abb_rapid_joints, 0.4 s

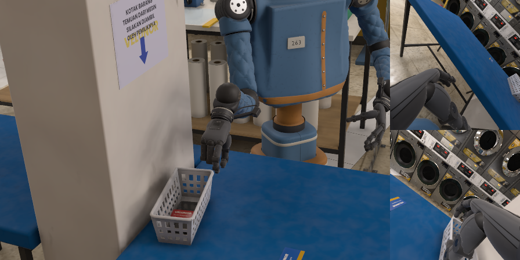R joints 29 3 32 101 -17 -69 7, 549 -529 172, 23 -18 -96, 69 -67 29, 35, tips 18 11 112, 27 82 114, 6 44 75, -13 40 66. L joints -17 35 -21 115 64 -33 47, 312 103 41, -10 -94 -34, -90 -5 42, 96, tips 17 13 122, 29 -106 124, 6 -107 125, -18 -107 121. Torso joints 391. Camera 1845 -1043 960, -85 30 -43, 36 93 -6
T_ROB_R: MoveAbsJ [28.5,2.8,31.7,100.7,-17.1,-68.9,7.1], vmax, fine, tool0;
T_ROB_R: g_MoveTo 35.4;
T_ROB_R: Set_thumb [17.6,10.7,112.4];
T_ROB_R: Set_index [27.0,81.5,113.9];
T_ROB_R: Set_middle [5.6,43.8,74.7];
T_ROB_R: Set_ring [-13.1,40.3,66.4];
T_ROB_L: MoveAbsJ [-16.9,34.6,-21.3,115.0,64.5,-33.1,46.8], vmax, fine, tool0;
T_ROB_L: g_MoveTo 96.0;
T_ROB_L: Set_thumb [16.8,12.6,122.0];
T_ROB_L: Set_index [29.1,-105.9,123.5];
T_ROB_L: Set_middle [5.6,-106.9,124.6];
T_ROB_L: Set_ring [-18.0,-107.0,121.0];
Set_torso [390.5];

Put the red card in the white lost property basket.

Stop;
